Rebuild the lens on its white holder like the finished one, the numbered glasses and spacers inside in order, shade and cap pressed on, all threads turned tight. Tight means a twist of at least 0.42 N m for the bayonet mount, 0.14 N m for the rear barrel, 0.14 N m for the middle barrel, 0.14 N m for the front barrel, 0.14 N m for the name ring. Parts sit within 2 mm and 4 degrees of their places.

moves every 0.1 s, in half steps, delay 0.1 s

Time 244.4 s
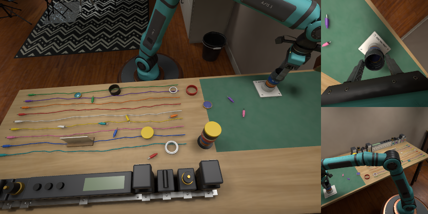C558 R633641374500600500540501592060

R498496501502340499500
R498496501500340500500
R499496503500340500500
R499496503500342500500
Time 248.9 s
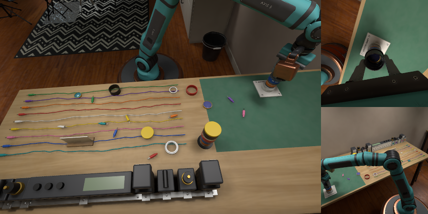C558 R633641374500600500555500417052

R498498501501652502500
R498498501500614500500
R498498501500568500500
hold
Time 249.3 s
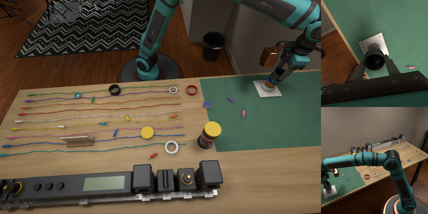C558 R633641374500600500480500402052

hold
hold
hold
R498496501500454500510
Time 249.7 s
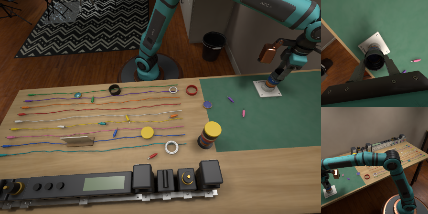C558 R633641374500600500467500406052

R498496501500406500508
R497496504500366500500
R497496504500348500500
R497496504500344500500
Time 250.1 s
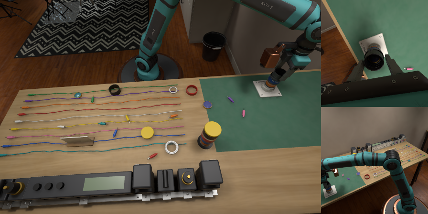C558 R633641374500600500502500400060

R499498503499342498500
R499498503499340498500
R499498503499340498500
R496496502499340498500
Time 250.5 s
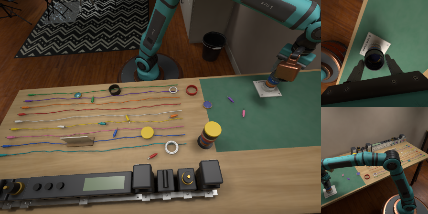C558 R633641374500600500575500433060

R498496501500340500500
R498496501500342500500
R498496501500342500500
R498496501499342498500
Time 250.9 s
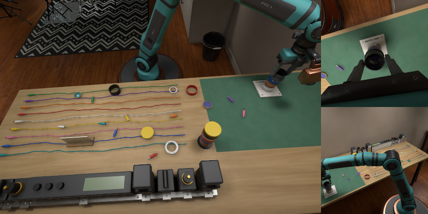C558 R633641374500600500599500511060

R496496502501340497500
R497496504501340497500
R499498503502340499500
R499498503500340500500
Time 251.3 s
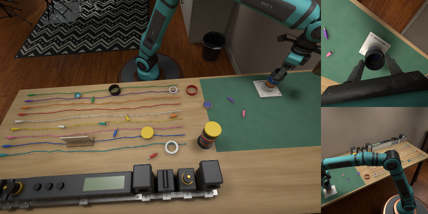C558 R633641374500600500558500581060

R498498501500340500500
R498496501500340500500
R498496501500342500500
R498496501502342499500
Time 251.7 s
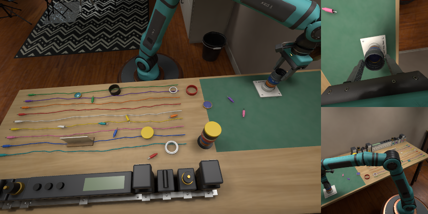C558 R633641374500600500478500598060

R498498501502342499500
R498498501502340499500
R498496501500340500500
R499496503500340500500
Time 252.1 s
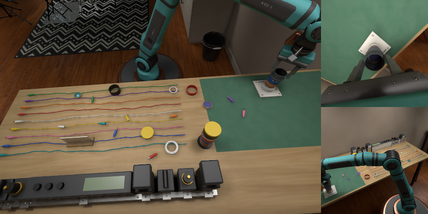C558 R633641374500600500413500550060

R499496503500340500500
R497496504500340500500
R498498501500348500500
R496498502500388500500
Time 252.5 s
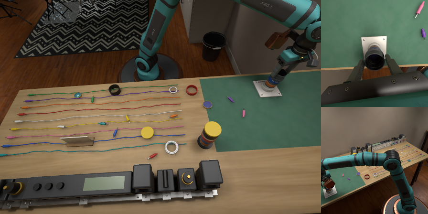C558 R633641374500600500405500468060

R498498501500434500500
hold
hold
hold
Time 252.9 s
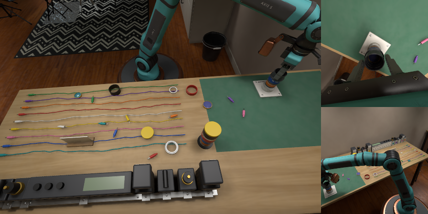C558 R633642374500600500431500427060

hold
R499496503500546500488
R499496503500592500500
R498496501500634500500
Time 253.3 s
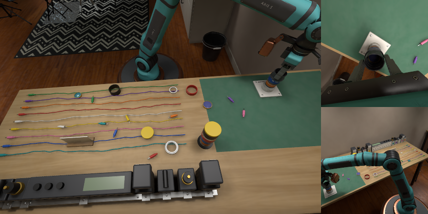C558 R633641374500600500429500429052

R498496501500650500500
R498496501500656500500
R496496502500658500500
R496496502500660500500
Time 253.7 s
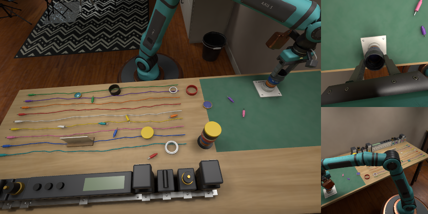C558 R633642374500600500400500494052

R496496502498660501500
R499496503498660501500
R499496503498660501500
R499496503500660500500
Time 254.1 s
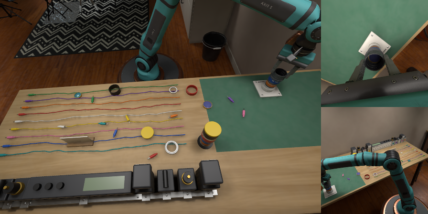C558 R633642374500600500429500570053

R498496501500660500500
R498496501500658500500
R498496501500658500500
R498496501500658500500
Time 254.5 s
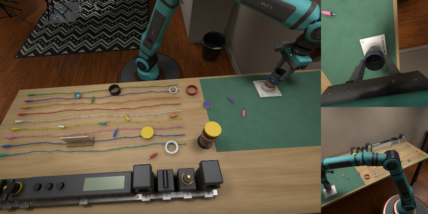C558 R633642374500600500504500600052

R499496503498660501500
R499496503498660501500
R499496503498660501500
R498496501500660500500
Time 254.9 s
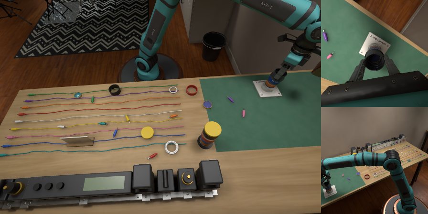C558 R633642374500600500577500564052

R498496501500660500500
R498496501500660500500
R498496501500660500500
R498496501500658500500
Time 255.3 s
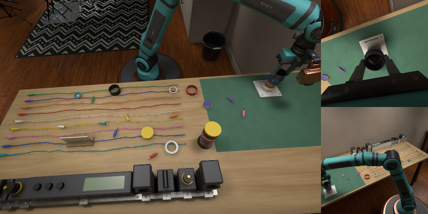C558 R633642374500600500599500485052

R498496501501658502500
R498496501501658502500
R498496501501660502500
R496496502501660502500
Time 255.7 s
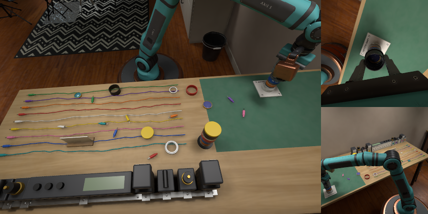C558 R633642374500600500556500417052

R496496502500652500500
R497496504500614500500
hold
hold
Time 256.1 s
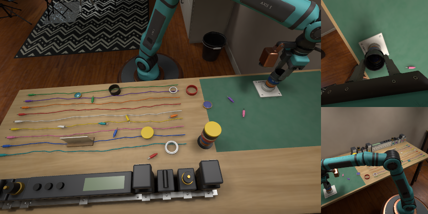C558 R633642374501600500480500402052

hold
hold
R498496501
R498496501501494502510
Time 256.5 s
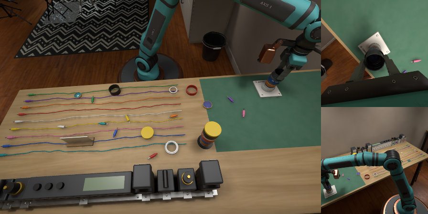C558 R633642374500600500468500405052

R498496501501460502508
R498496501500420500500
R499498503500386500500
R497498504500368500500
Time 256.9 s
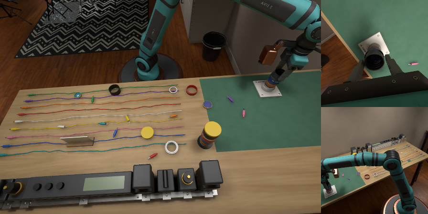C558 R633642374500600500482500402060

R497496504500362500500
R498496501500360500500
R498496501499360498500
R498498501499360498500
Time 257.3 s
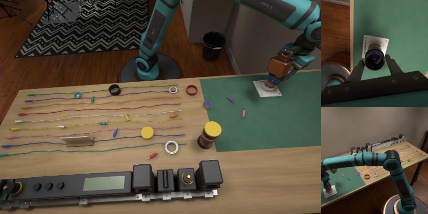C558 R633642374500600500550500413060

R497498504499360498500
R497496504500360500500
R499496503500360500500
R498496501500360500500
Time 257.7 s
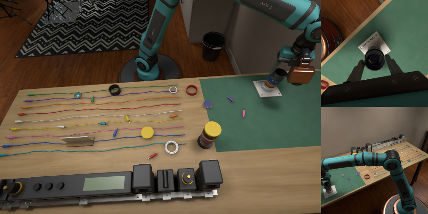C558 R633642374500600500595500469060

R498498501500360500500
R498496501499366498500
R498496501501400497500
hold
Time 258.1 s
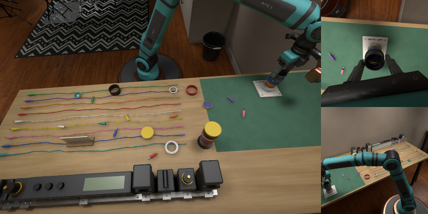C558 R633642374499600500591501541060

R496496502500474500500
hold
hold
R499498503
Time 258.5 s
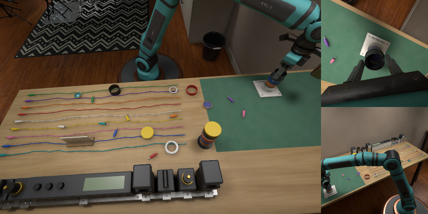C558 R633642374500600500578500563060

R499498503500508500485
R499498503500546500500
R498498501500590500500
R498498501500626500500
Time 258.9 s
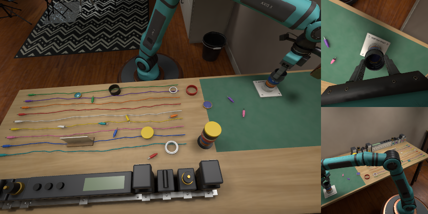C558 R633642374500600500580500559052

R498498501500644500493
R498498501500652500504
R498498501500654500500
R498498501500654500500
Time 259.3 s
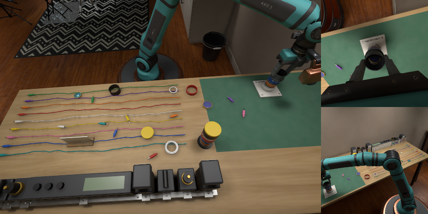C558 R633642374500600500600500495052

R498498501500646500500
R498498501500610500500
hold
hold
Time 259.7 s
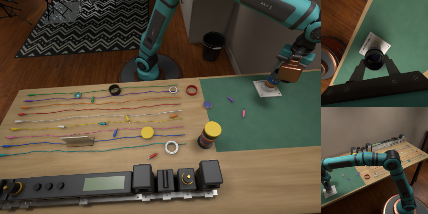C558 R633642374501600500569500428053

hold
R499496503500508500500
hold
hold
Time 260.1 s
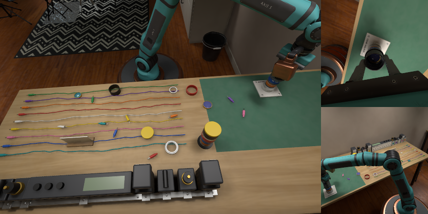C558 R633642374500600500560500420052

hold
R498496501500502500510
R498496501500502500509
hold
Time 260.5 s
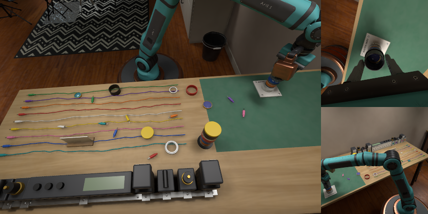C558 R633642374500600500559500419062

hold
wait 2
R497484504500500500513
R497466504
R497438504
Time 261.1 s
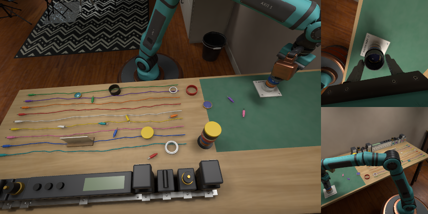C558 R633641374500600500559500419071

R496416502
R487410500500494500500
R475418500500488500500
R453444501500482500500
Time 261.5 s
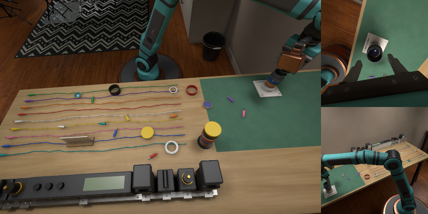C558 R632630374500600500560500420074

R430470501500476500500
R403500502500470500500
R383522502500466500500
R367536501500462500500
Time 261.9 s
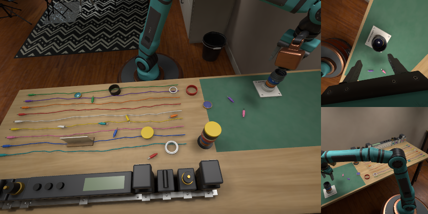C558 R622626374500600501569500428074

R358542502497460499500
R355544501498460501500
R353546502498460501500
R355546501500458500500
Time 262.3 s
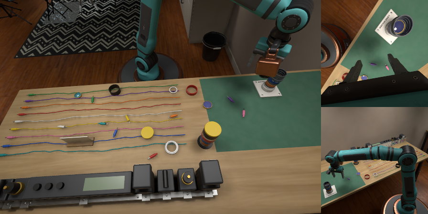C558 R601632374500600500583500444074

R353548502500458500500
R353546502500458500500
R353546502498460501500
R353546502498460501500
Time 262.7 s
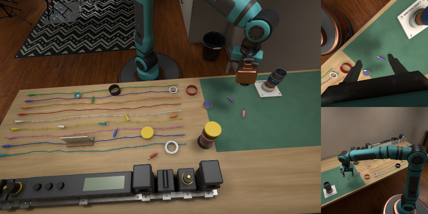C558 R579640375500600501593500463074

R355546501498458501500
R355546501500458500500
R355546501500458500500
R360546502500460500500
